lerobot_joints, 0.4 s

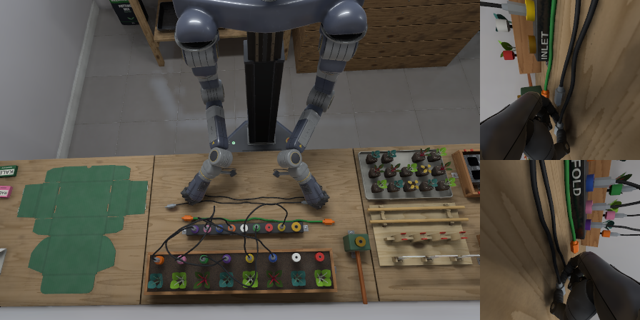R joints -3 -5 -4 95 -51 -67 8, 416 -330 3, -14 -72 -68, 99 -13 -7, 2, tips 18 34 106, 19 59 107, 6 44 70, -10 40 62, -21 40 57. L joints -10 4 -19 87 -52 -78 17, 449 211 2, -4 73 -68, -100 0 6, 2, tips 18 -34 106, 18 -59 107, 6 -43 70, -10 -40 63, -21 -39 56. Torso joints 658. Base. Camera 734 -60 1143, -37 -4 -93, 2 100 -5
{"right_j1.pos": -3.3, "right_j2.pos": -5.1, "right_j3.pos": -3.9, "right_j4.pos": 95.3, "right_j5.pos": -50.9, "right_j6.pos": -66.8, "right_j7.pos": 7.7, "right_grip.pos": 2, "right_thumb_x.pos": 18.2, "right_thumb_y.pos": 34.0, "right_thumb_z.pos": 106.4, "right_index_x.pos": 18.9, "right_index_y.pos": 58.6, "right_index_z.pos": 107.2, "right_middle_x.pos": 6.2, "right_middle_y.pos": 43.8, "right_middle_z.pos": 69.9, "right_ring_x.pos": -10.0, "right_ring_y.pos": 40.4, "right_ring_z.pos": 62.3, "right_little_x.pos": -21.0, "right_little_y.pos": 40.0, "right_little_z.pos": 56.6, "left_j1.pos": -10.4, "left_j2.pos": 3.8, "left_j3.pos": -18.6, "left_j4.pos": 87.1, "left_j5.pos": -52.2, "left_j6.pos": -78.0, "left_j7.pos": 16.6, "left_grip.pos": 2, "left_thumb_x.pos": 18.1, "left_thumb_y.pos": -34.1, "left_thumb_z.pos": 106.2, "left_index_x.pos": 18.4, "left_index_y.pos": -59.0, "left_index_z.pos": 107.1, "left_middle_x.pos": 6.0, "left_middle_y.pos": -43.3, "left_middle_z.pos": 70.4, "left_ring_x.pos": -9.8, "left_ring_y.pos": -40.1, "left_ring_z.pos": 62.5, "left_little_x.pos": -21.1, "left_little_y.pos": -39.4, "left_little_z.pos": 56.3, "t1.pos": 658.1, "forward.pos": 0.0, "left.pos": 0.0, "turn_left.pos": 0.0}

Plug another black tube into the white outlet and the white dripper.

{"right_j1.pos": -3.3, "right_j2.pos": -5.1, "right_j3.pos": -3.8, "right_j4.pos": 95.1, "right_j5.pos": -50.7, "right_j6.pos": -66.7, "right_j7.pos": 7.5, "right_grip.pos": 0, "right_thumb_x.pos": 18.9, "right_thumb_y.pos": 48.1, "right_thumb_z.pos": 98.1, "right_index_x.pos": 21.0, "right_index_y.pos": 44.7, "right_index_z.pos": 100.0, "right_middle_x.pos": 6.2, "right_middle_y.pos": 43.9, "right_middle_z.pos": 64.9, "right_ring_x.pos": -9.9, "right_ring_y.pos": 40.8, "right_ring_z.pos": 58.1, "right_little_x.pos": -20.9, "right_little_y.pos": 40.0, "right_little_z.pos": 53.9, "left_j1.pos": -10.4, "left_j2.pos": 3.8, "left_j3.pos": -18.6, "left_j4.pos": 86.9, "left_j5.pos": -52.1, "left_j6.pos": -78.1, "left_j7.pos": 16.5, "left_grip.pos": 0, "left_thumb_x.pos": 19.1, "left_thumb_y.pos": -50.8, "left_thumb_z.pos": 96.3, "left_index_x.pos": 22.0, "left_index_y.pos": -42.5, "left_index_z.pos": 97.7, "left_middle_x.pos": 6.0, "left_middle_y.pos": -43.2, "left_middle_z.pos": 65.4, "left_ring_x.pos": -9.8, "left_ring_y.pos": -40.2, "left_ring_z.pos": 58.6, "left_little_x.pos": -20.9, "left_little_y.pos": -39.9, "left_little_z.pos": 53.5, "t1.pos": 657.7, "forward.pos": 0.1, "left.pos": 0.1, "turn_left.pos": 0.0}
